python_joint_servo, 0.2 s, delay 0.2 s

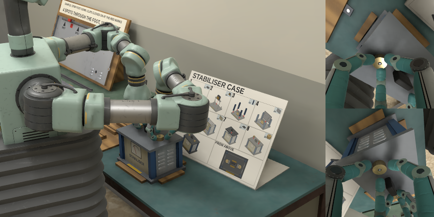R joints 84 20 -87 108 -121 98 94, 425 9 146, -6 19 -98, -79 59 17, 33, tips 0 -25 146, 21 12 147, -21 13 146. L joints 87 35 -91 126 -129 109 53, 389 124 141, 0 0 -100, 100 -5 0, 19, tips 0 18 145, 14 -10 146, -16 -6 146. Torso joints 379. Base. Camera -61 -1397 909, 30 86 -41, 94 -35 -3
right.servo_j([1.466, 0.348, -1.512, 1.882, -2.118, 1.717, 1.649])
right.gripper.move(0.033)
right.move_thumb(0.000, -0.025, 0.146)
right.move_index(0.021, 0.012, 0.147)
right.move_middle(-0.021, 0.013, 0.146)
left.servo_j([1.514, 0.610, -1.584, 2.193, -2.255, 1.902, 0.919])
left.gripper.move(0.019)
left.move_thumb(0.000, 0.018, 0.145)
left.move_index(0.014, -0.010, 0.146)
left.move_middle(-0.016, -0.006, 0.146)
torso.move(0.379)
base.move(0.000, 0.000, 0.000)

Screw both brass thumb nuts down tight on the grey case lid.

right.servo_j([1.466, 0.348, -1.512, 1.883, -2.118, 1.717, 1.650])
right.move_thumb(0.000, -0.024, 0.146)
right.move_middle(-0.020, 0.013, 0.146)
left.servo_j([1.536, 0.610, -1.600, 2.193, -2.230, 1.881, 0.798])
left.gripper.move(0.004)
left.move_thumb(0.000, 0.002, 0.137)
left.move_index(-0.004, 0.007, 0.133)
left.move_middle(0.011, 0.002, 0.131)
